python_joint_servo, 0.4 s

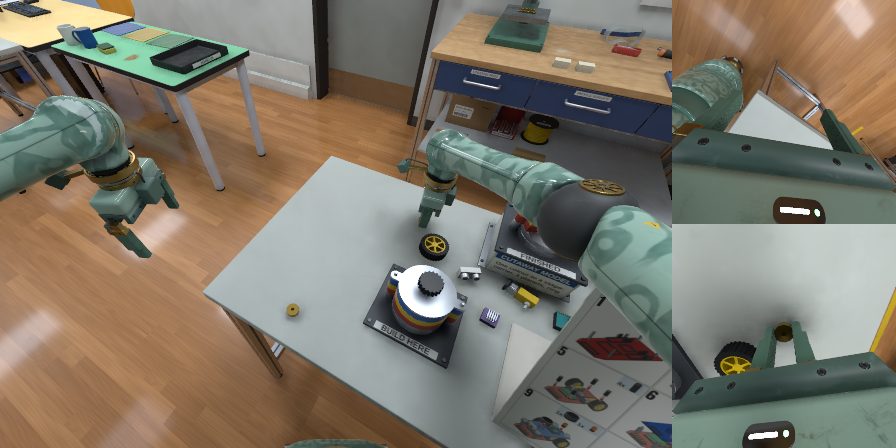R joints 79 14 -93 32 111 -85 -26, 625 -227 16, 0 0 -100, 94 -35 0, 23. L joints 73 58 -67 97 115 -113 -20, 490 341 149, 1 0 -100, 100 -6 1, 110. Torso joints 336. Base. Head 0 50. Camera 144 0 568, 64 0 -77, 0 -100 0
right.servo_j([1.375, 0.241, -1.616, 0.551, 1.942, -1.479, -0.456])
right.gripper.move(0.023)
left.servo_j([1.265, 1.008, -1.176, 1.699, 2.003, -1.979, -0.343])
left.gripper.move(0.110)
torso.move(0.336)
base.move(0.000, 0.000, 0.000)
head.move(0.002, 0.872)

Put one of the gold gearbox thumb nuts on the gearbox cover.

right.servo_j([1.463, 0.351, -1.665, 0.798, 1.992, -1.544, -0.337])
right.gripper.move(0.000)
left.servo_j([1.262, 1.008, -1.176, 1.699, 1.999, -1.976, -0.345])
torso.move(0.337)
head.move(-0.001, 0.875)
